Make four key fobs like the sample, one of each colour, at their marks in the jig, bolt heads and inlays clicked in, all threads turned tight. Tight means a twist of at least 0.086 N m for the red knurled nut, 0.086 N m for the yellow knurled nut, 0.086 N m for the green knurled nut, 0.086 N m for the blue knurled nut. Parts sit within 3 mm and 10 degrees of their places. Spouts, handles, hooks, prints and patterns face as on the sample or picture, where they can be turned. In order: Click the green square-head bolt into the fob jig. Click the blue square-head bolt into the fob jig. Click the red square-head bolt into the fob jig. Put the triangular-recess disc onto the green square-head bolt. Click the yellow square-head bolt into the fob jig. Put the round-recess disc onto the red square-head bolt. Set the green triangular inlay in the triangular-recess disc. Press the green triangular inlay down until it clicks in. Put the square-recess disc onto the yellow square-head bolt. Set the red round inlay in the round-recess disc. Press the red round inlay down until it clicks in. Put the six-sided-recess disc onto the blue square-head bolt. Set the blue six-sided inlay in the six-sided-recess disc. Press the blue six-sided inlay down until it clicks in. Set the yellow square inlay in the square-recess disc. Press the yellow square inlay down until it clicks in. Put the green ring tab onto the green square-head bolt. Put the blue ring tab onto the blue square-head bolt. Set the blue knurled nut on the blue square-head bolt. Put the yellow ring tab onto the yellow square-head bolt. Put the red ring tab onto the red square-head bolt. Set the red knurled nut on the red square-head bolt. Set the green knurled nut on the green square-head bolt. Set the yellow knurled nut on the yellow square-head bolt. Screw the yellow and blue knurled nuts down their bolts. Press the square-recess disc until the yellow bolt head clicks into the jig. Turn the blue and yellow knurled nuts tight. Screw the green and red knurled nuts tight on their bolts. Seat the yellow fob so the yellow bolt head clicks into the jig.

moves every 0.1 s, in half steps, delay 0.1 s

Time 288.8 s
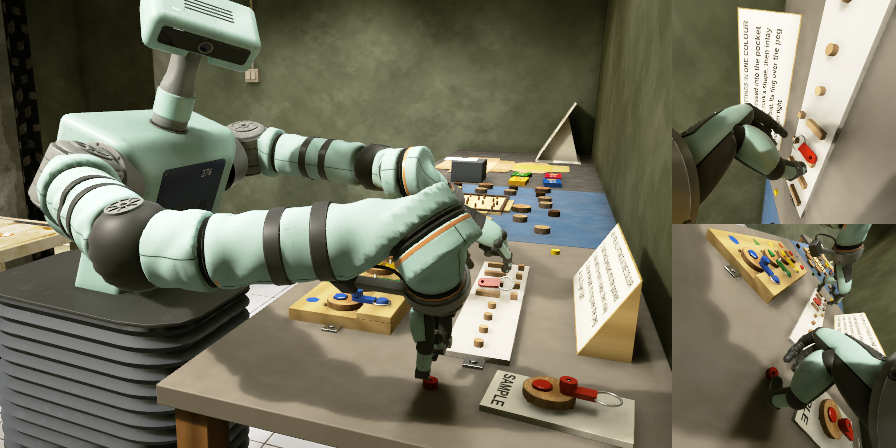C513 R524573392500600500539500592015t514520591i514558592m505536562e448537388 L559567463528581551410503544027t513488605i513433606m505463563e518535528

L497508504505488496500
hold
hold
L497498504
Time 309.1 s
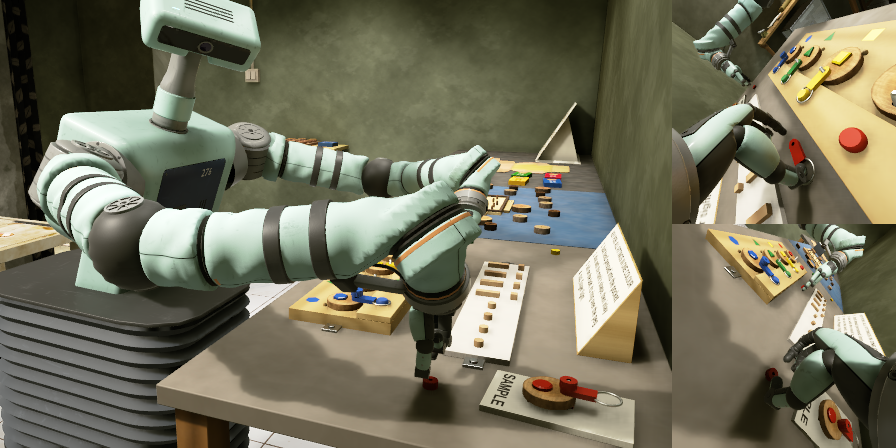C513 R524573392500600500539500592015t514520591i514558592m505536562e448536388 L549576478496599491537510592033t513491601i513429605m505462553e524547564

L511498490
L510498488
L507498488
L507498488
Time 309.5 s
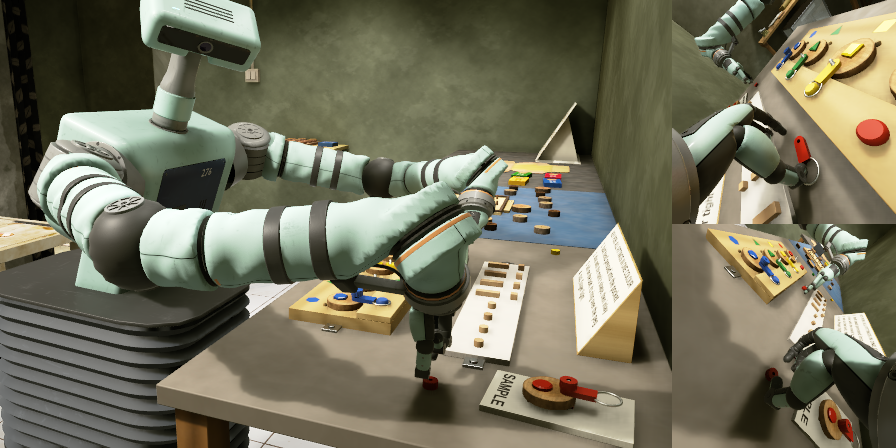C513 R524573392500600500539500592015t514520591i514558592m505536562e448537388 L551576476496599491537510592033t514491601i513429605m505462553e524546561

L506498488
L504498489
L501498493
L500496496
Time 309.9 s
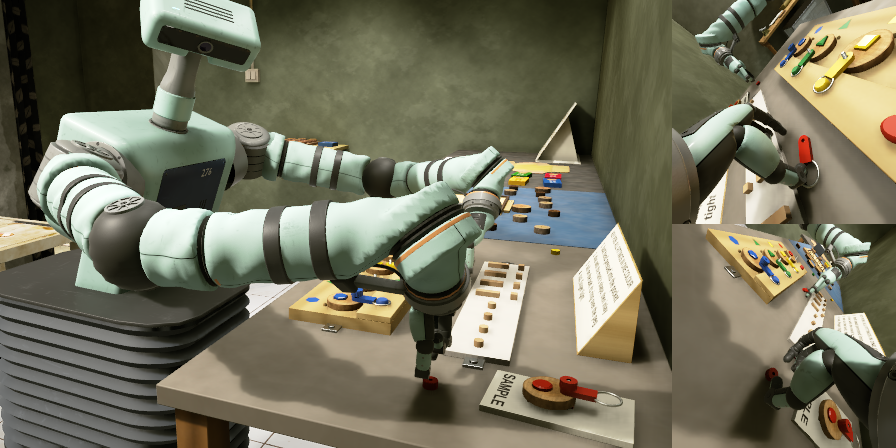C513 R524573392500600500539500592015t514520591i514558592m505536562e448537388 L553576473496599491537510592033t514491601i513429605m505462553e524546556

L499492498
L497486504
L496478506
L496474506
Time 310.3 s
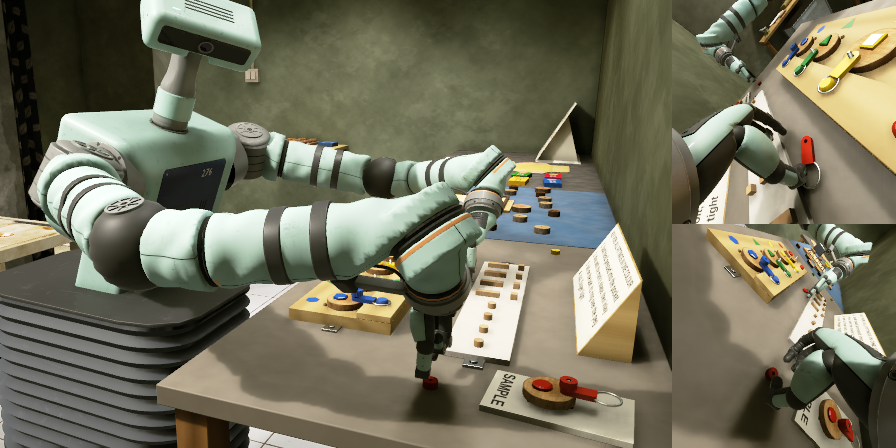C513 R525573392500600500539500592015t514520591i514558592m505536562e448537388 L553575472496599491537510592033t513491601i513429605m505462553e524545556

L496476506
L497482504
hold
hold
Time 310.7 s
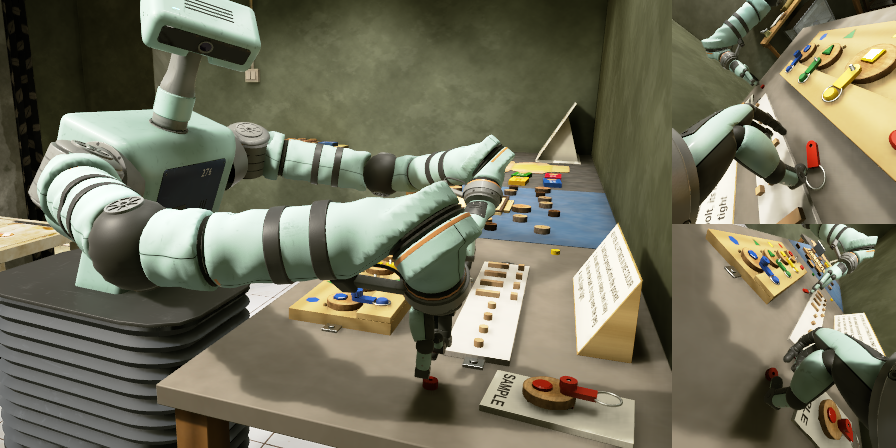C513 R524573392500600500539500592015t514520591i514558592m505536562e448536388 L552571473496599491537510592033t513491601i513429605m505462553e525543557

hold
L498500510502498499500
L497502517504494498500
L498504523507492497500
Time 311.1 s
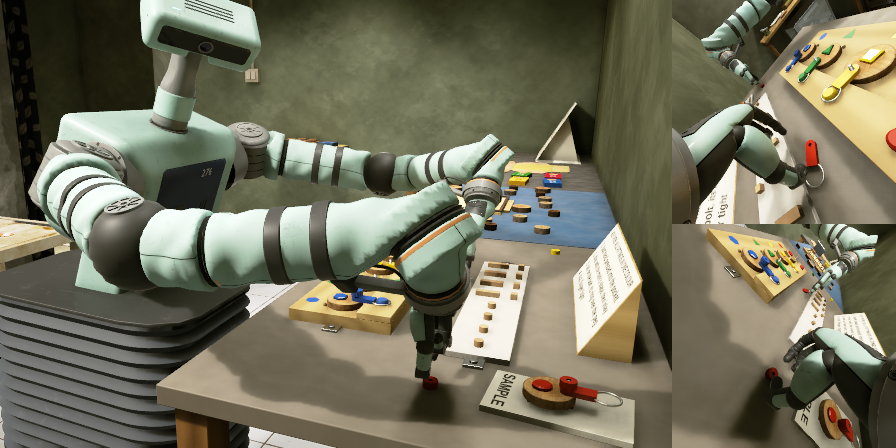C513 R524573392500600500539500592015t514520591i514558592m505536562e448536388 L552571475497600492535509593033t513491601i513429605m505462553e525543559

L497506526509490496500
L495512522510490497500
L497516517510492497500
L498514510
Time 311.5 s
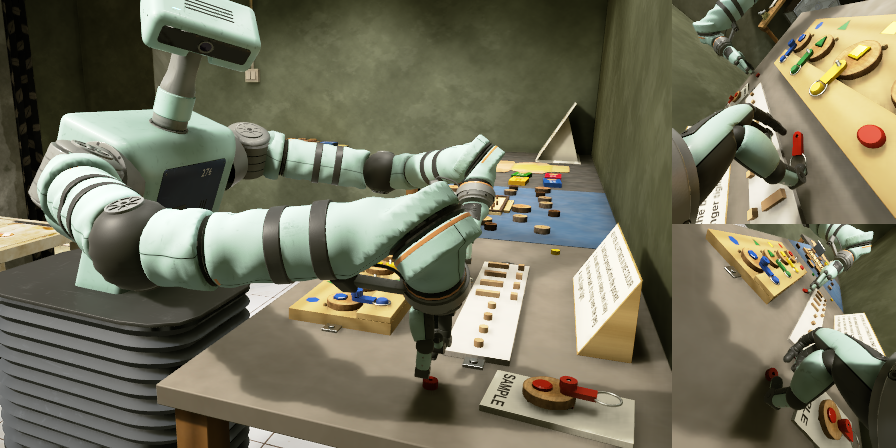C513 R524573392500600500539500592015t514520591i514558592m505536562e448536388 L552574479499600498529502596033t513491601i513429605m505462553e525543563

L497510504
L496504502
L494500505
L490498507
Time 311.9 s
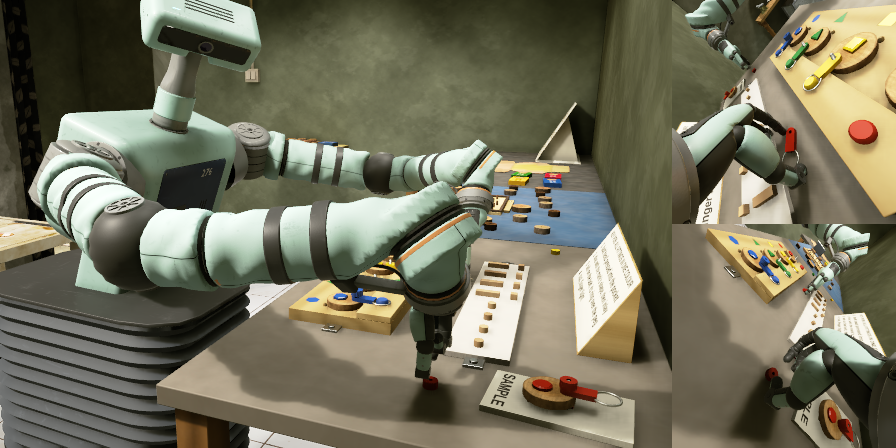C513 R525573392500600500539500592015t514520591i514558592m505536562e448537388 L552576480500600500528500596033t513491601i513429605m505462553e524544563

L488498508
L489498510
L489498510
L493498508
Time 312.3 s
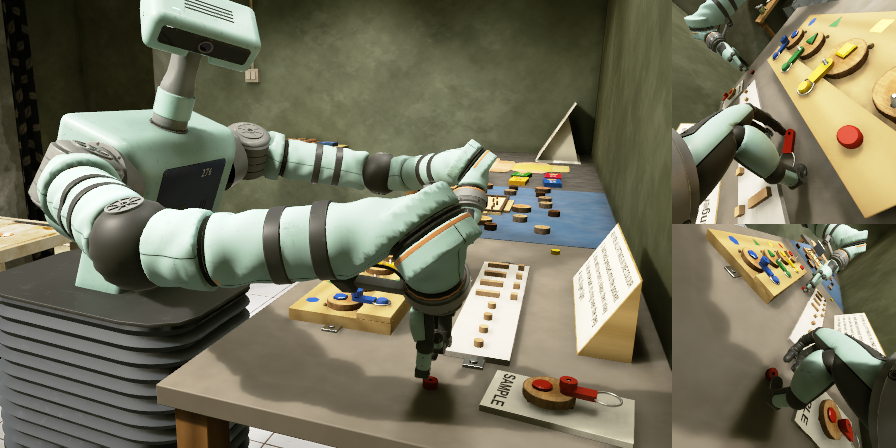C513 R524573392500600500539500592015t514520591i514558592m505536562e448537388 L550576482500600500528500596034t513491601i513428605m505462553e524544566

L494496505
L497492504
L500484500
L502478499
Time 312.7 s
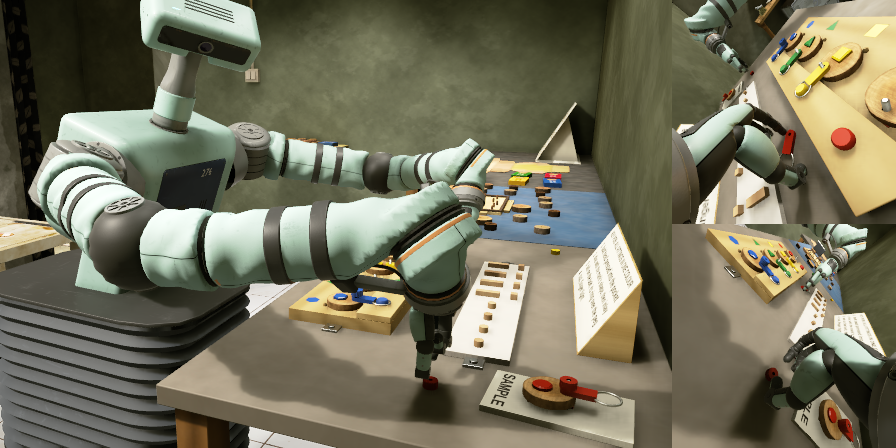C513 R525573392500600500539500592015t514520591i514558592m505536562e448537388 L549575482500600500528500596033t513491601i513429605m505462553e524544567

L500476500
L500478500
L500482500
L498490501
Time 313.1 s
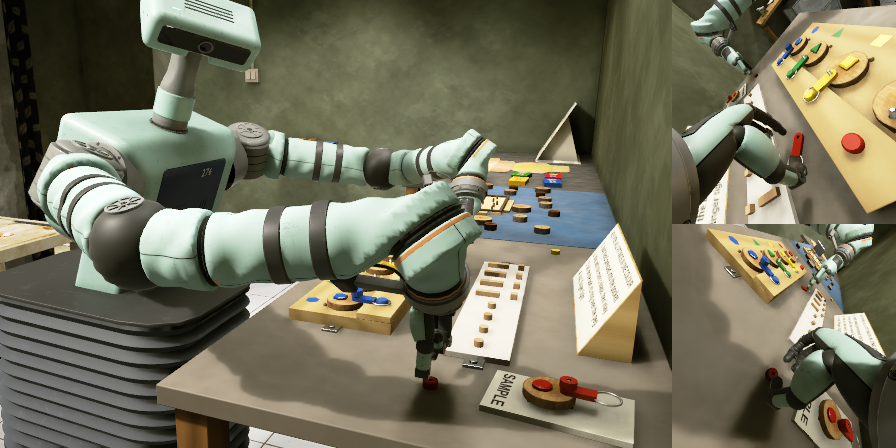C513 R524573392500600500539500592015t514520591i514558592m505536562e448536388 L550571482500600500528500596033t513491601i513429605m505462553e525542566

hold
hold
L497498495500494500500t500506497i500496493m500501510
L497498488500488500500t500501491i500502486
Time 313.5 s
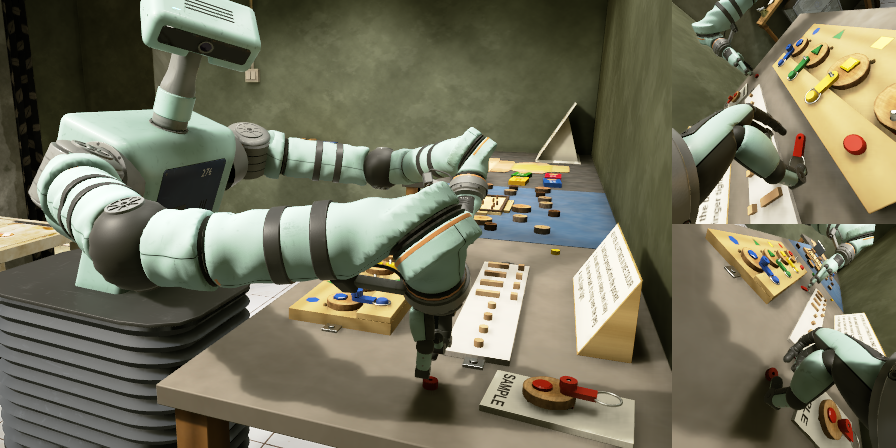C513 R524573392500600500539500592015t514520591i514558592m505536562e448537388 L550571481500600500527500596034t513492601i513429605m505462553e525541566

L497498490497476499500t500495490i500504487
L499498498497462499500t500490492i500507492m500500502
L497500504498454501500t501490496i501509498
L497500504496452500500t501492499i501505500
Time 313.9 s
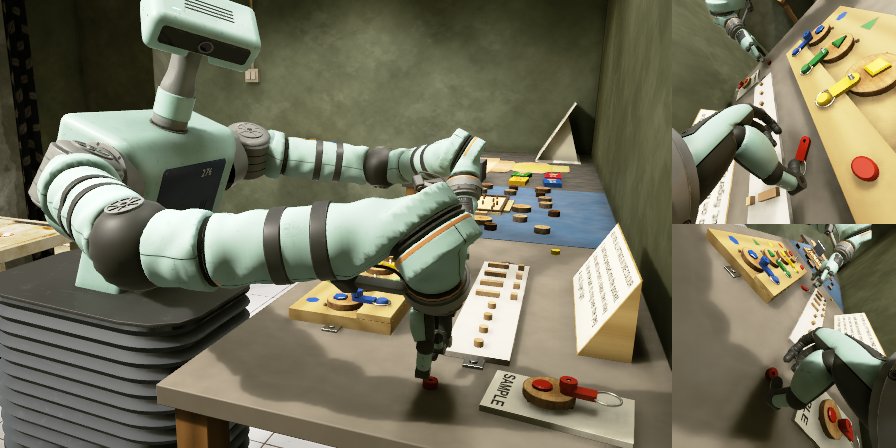C513 R524573392500600500539500592015t514520591i514558592m505536562e448537388 L550571480500600499505501600025t513487591i513434591m505463562e525541568

L498500501496450500500t501496500i501505500
L498498501497450499500t500499500i500504500
L498498501497454499500
L496498502497460499500t500499500i500502500
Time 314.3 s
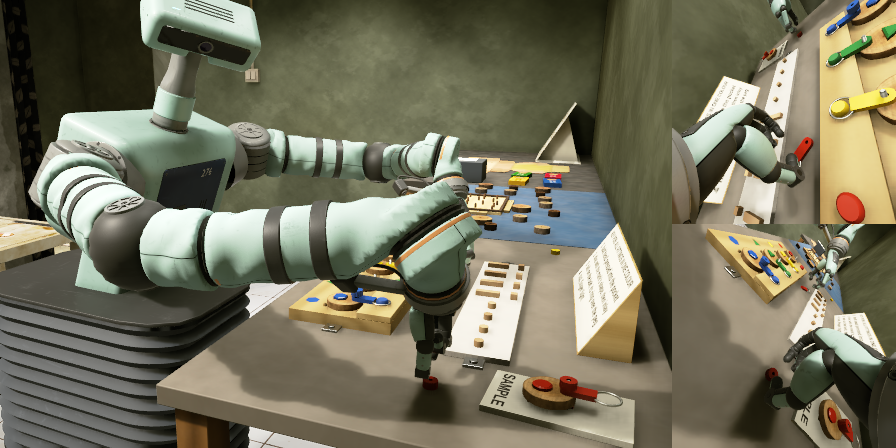C513 R524573392500600500539500592015t514520591i514558592m505536562e448537388 L550571480501600497468504595017t514481591i514441591m505464562e524539573

L496500502497470499500t500500499
L498498501498480501500t500498499i501503499m500500499e501492497
L498498501500490500500t500499500i500501500m500500501
L498496501t500499500i500501500m500500501
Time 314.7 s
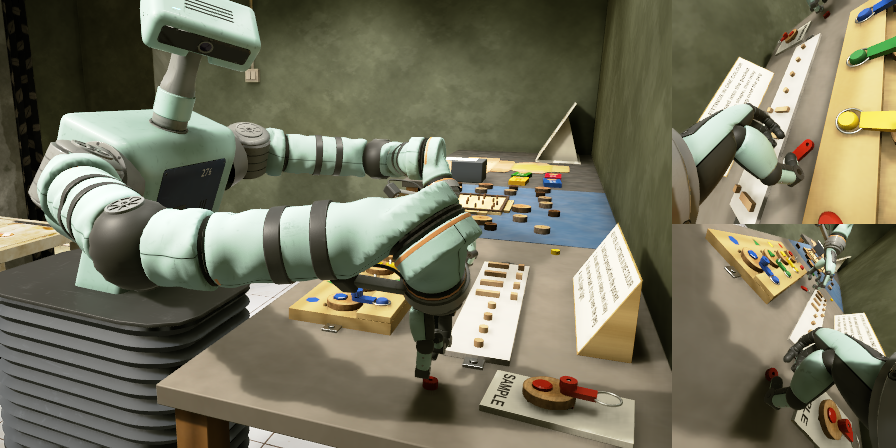C513 R524573392500600500539500592015t514520591i514558592m505536562e448536388 L550572479502600496450505586014t514480590i515444591m505464562e524536574

Lt500499501i499499501
Lt500499500i500499500
hold
L496506502
L496516502
L498524501
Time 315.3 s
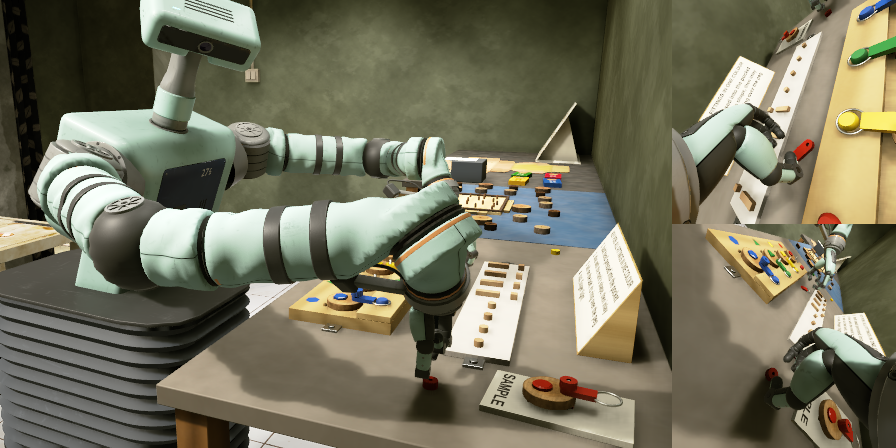C513 R524573392500600500539500592015t514520591i514558592m505536562e448536388 L550573479502600496450505586013t514479590i514443591m505464563e524537574

L499526503
L499522503
L498514501
L498506501
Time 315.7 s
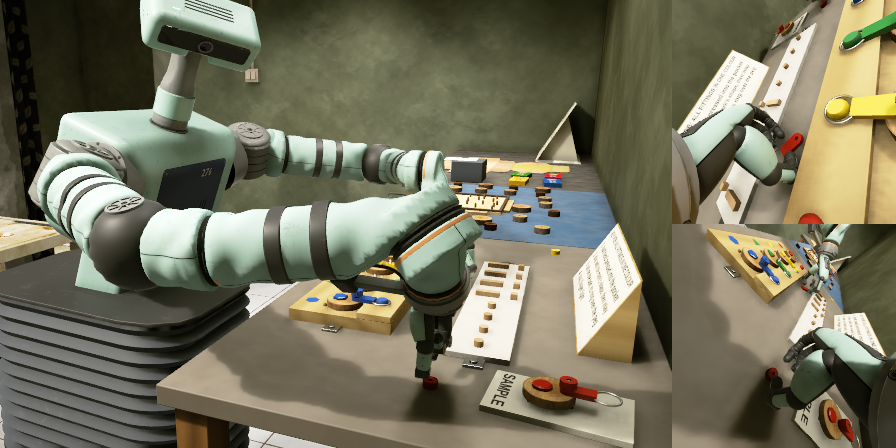C513 R524573392500600500539500592015t514520591i514558592m505536562e448536388 L550579479502600496450505586013t514479590i514442591m505464563e524540575

hold
hold
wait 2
Lt501496500i501505500
hold
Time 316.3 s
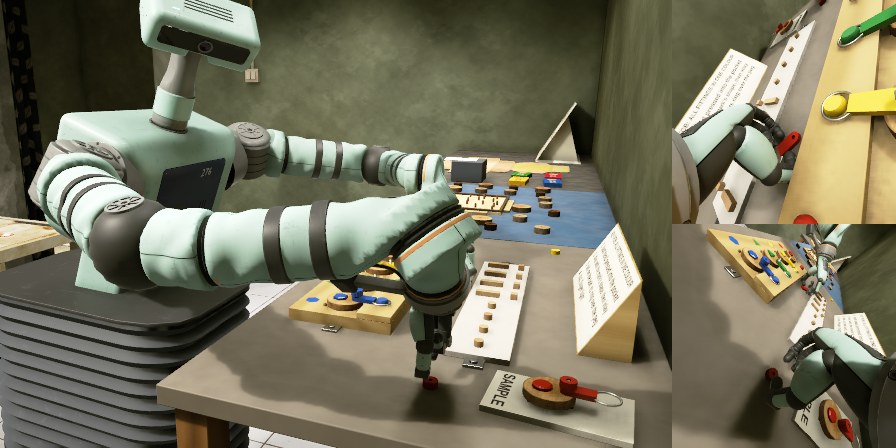C513 R524573392500600500539500592015t514520591i514558592m505536562e448536388 L550580479502600496450505586013t514479590i514443591m505464563e524541574

hold
Lt500497500i500505500
Lt500498501
Li500505500
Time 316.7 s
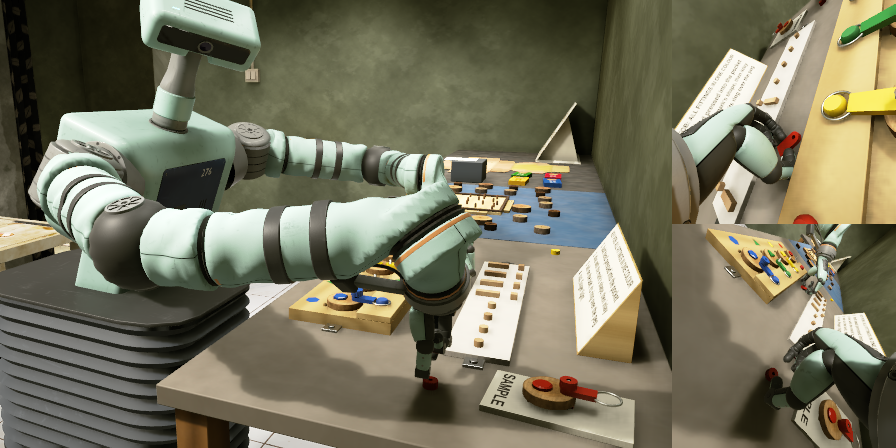C513 R524573392500600500539500592015t514520591i514558592m505536562e448536388 L550580479502600496450505586006t515474590i515449591m505464563e524541574

Lt500501500i500501500m500500499
Lt500500499i500501499m500500497
hold
Lt500497499i500503499m500500497
Lm500500497
hold
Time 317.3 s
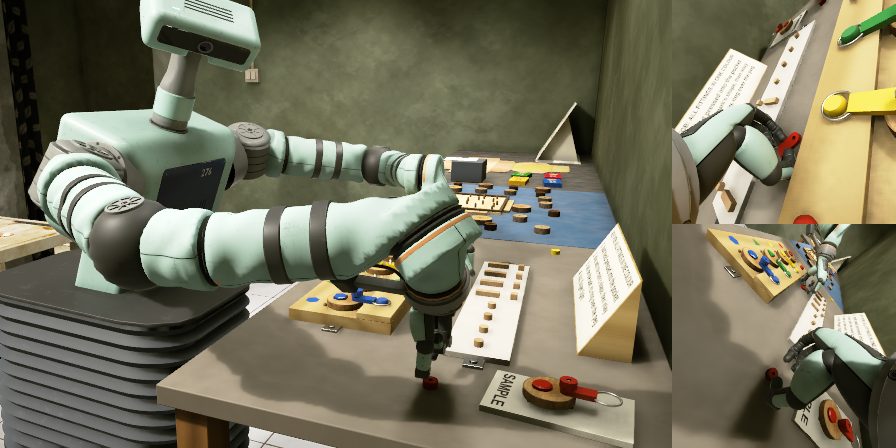C513 R524573392500600500539500592015t514520591i514558592m505536562e448536388 L550580479502600496450505586005t515474590i515450591m505463560e524541574

Lm500500498
hold
L498500501
L498502501
L499504503
hold
